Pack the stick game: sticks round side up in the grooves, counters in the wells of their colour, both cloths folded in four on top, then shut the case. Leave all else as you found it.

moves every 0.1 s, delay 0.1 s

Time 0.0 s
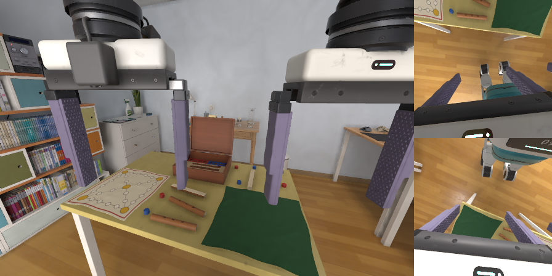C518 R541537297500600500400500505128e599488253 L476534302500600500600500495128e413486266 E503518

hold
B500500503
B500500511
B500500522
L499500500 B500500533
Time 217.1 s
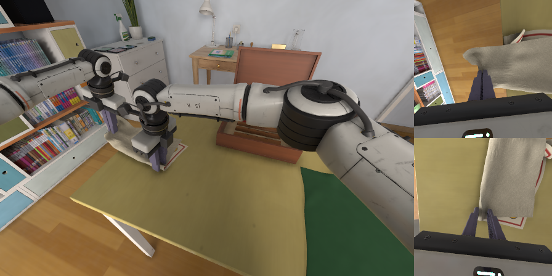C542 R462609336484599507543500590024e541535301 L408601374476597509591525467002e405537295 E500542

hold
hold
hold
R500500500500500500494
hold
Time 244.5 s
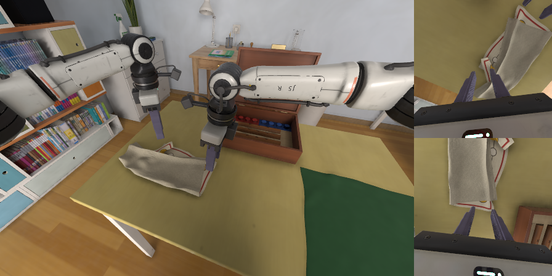C542 R506601333491600504537500593045e581526301 L461593359500600500532500405040e416535300 E500542

R499504502501498503500 L511515500500495500500
R499504502501498503500 L509515500
R499503501501499503500 L506513500
R499502501501499502500 L504510500
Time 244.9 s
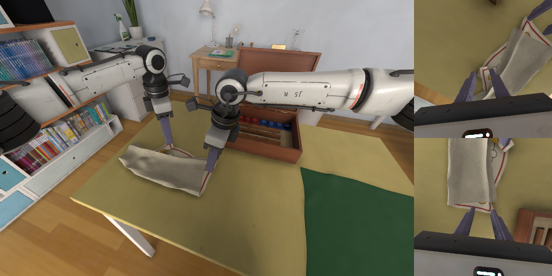C542 R506603334486599505535500594045e584528300 L467600359500600500540500408040e419538301 E500542

R500502501501499501500 L503507500
L503505500
R500501500500500501500
L500501500
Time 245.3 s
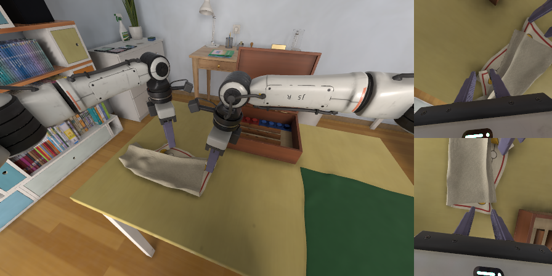C542 R506604334484598506534500594045e585529300 L468603359500600500540500408040e420540302 E500542

hold
hold
R499501500 L500502500
R499503501 L500504500
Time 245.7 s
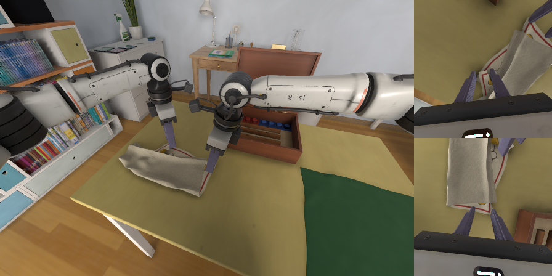C542 R506604334483598506534500594045e586529300 L468603359500600500539500408040e420540302 E500542

R498505501 L500506500
R498506501500500499500 L500507499
R498506501 L500508499
R498506501 L499508500
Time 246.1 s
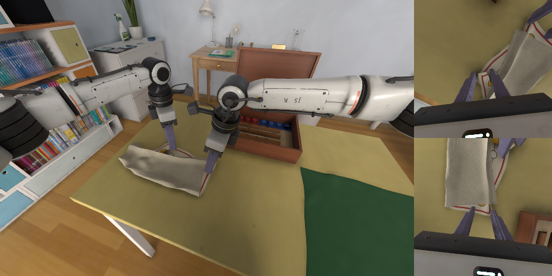C542 R505607335484599506534500594045e584531301 L468607359500600500539500408040e420542301 E500542

R498505501 L500507500
R498504500 L500506500
hold
R500501500
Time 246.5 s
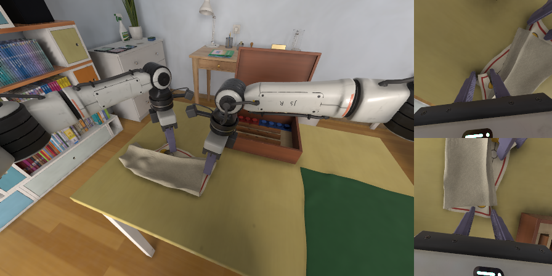C542 R504609335484598506534500594045e583531301 L468609359500600500539500408040e420543301 E500542

hold
hold
L500500500500500500493
hold
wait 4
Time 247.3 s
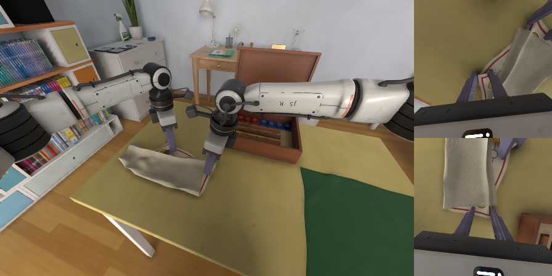C542 R504609335484598506534500594045e583531301 L468609359500600500539500408033e420543301 E500542

L500500500500500500493
hold
hold
hold
L500500500500500500490
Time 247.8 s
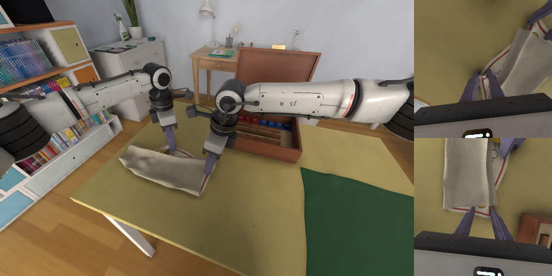C542 R504609335484598506534500594045e583531301 L468609359500600500539500408026e420543301 E500542

L500500500500500500490
L500500500500500500503
hold
L500500500500500500497
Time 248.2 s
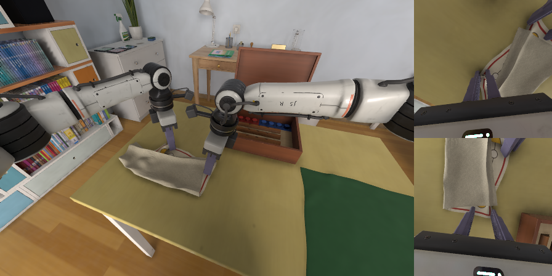C542 R504609335484598506534500594045e583531301 L468609359500600500539500408019e420543301 E500542

hold
hold
L500500500500500500493
hold
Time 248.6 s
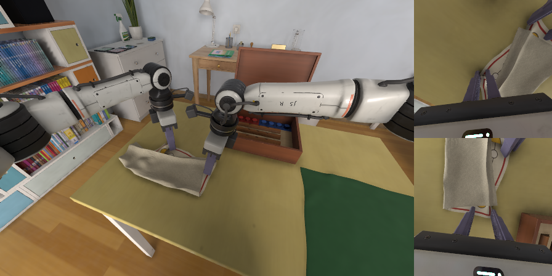C542 R504609335484598506534500594045e583531301 L468609359500600500539500408013e420543301 E500542

hold
L500500500500500500494
L500500500500500500494
L500500500500500500495
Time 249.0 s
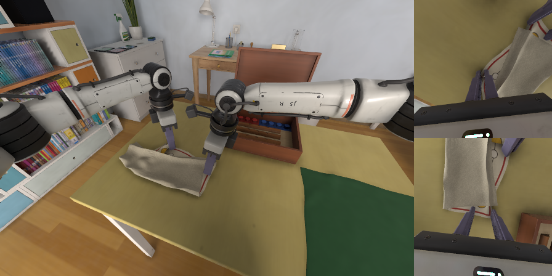C542 R504609335484598506534500594045e583531301 L468609359500600500539500408007e420543301 E500542

L500500500500500500495
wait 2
R500501500
R499502500
R499503500
R500504500
R500504501
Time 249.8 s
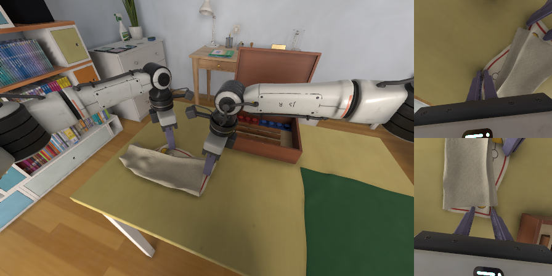C542 R504609335484599506534500594045e583532301 L468609359500600500539500408008e420543301 E500542

R500504500
R500504500500499500497
R500504500500499500490
R500504500500500500490
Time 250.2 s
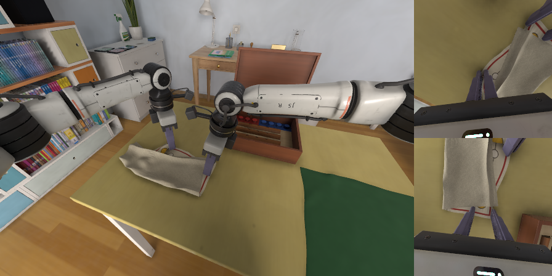C542 R504610335484598506533500594045e583532301 L468609359500600500539500408008e420543302 E500542

R500503500500500500497
R500503500500500500507
hold
hold
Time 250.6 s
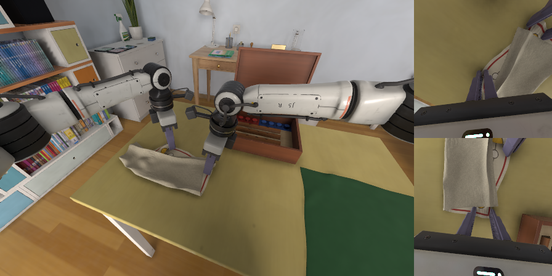C542 R504610335484598506534500594044e583532301 L468609359500600500539500408008e420543301 E500542

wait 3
R501503500500500500494
hold
R500504500
hold
hold
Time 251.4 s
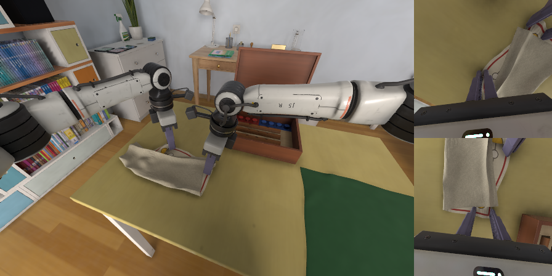C542 R504610335483598506534500594038e583532301 L468609359500600500539500408008e420543302 E500542

hold
R500504500500500499495
hold
R501504500
hold
